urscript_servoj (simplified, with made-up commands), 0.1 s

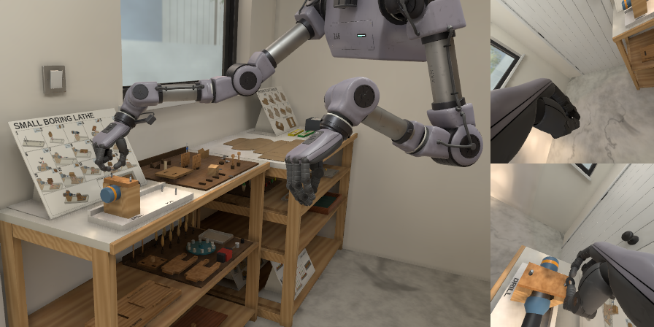R joints 44 -1 42 19 -55 -34, 692 -208 140, -1 0 -100, 88 47 -1, 5, tips 16 31 109, 22 59 109, 5 44 65, -12 41 58, -27 39 52. L joints -20 10 135 0 -80 0, 345 322 213, -3 16 -99, -100 5 4, 0, tips 15 -41 124, 21 -51 125, 5 -50 125, -11 -51 122, -29 -52 109. Torso joints 787. Base. Camera 743 1069 493, -33 -91 -25, -94 33 4
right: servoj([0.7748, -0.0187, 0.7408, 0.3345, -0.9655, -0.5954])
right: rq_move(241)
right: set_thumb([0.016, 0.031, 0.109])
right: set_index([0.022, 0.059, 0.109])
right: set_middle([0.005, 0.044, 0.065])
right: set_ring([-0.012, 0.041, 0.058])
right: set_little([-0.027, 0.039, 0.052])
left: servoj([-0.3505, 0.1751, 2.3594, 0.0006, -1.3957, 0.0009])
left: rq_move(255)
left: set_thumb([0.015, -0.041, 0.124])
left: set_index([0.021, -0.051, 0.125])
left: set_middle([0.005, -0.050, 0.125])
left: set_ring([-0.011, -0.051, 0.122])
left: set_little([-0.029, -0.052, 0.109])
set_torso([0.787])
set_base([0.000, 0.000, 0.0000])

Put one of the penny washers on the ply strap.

right: servoj([0.7747, -0.0194, 0.7360, 0.3347, -0.9574, -0.5980])
right: rq_move(255)
right: set_thumb([0.017, 0.036, 0.106])
right: set_index([0.022, 0.055, 0.108])
right: set_middle([0.005, 0.044, 0.066])
right: set_ring([-0.011, 0.041, 0.058])
right: set_little([-0.027, 0.039, 0.053])
left: servoj([-0.3502, 0.1764, 2.3594, 0.0022, -1.3963, 0.0019])
left: set_thumb([0.015, -0.044, 0.122])
left: set_index([0.021, -0.049, 0.125])
left: set_middle([0.005, -0.049, 0.125])
set_base([0.000, 0.000, 0.0004])
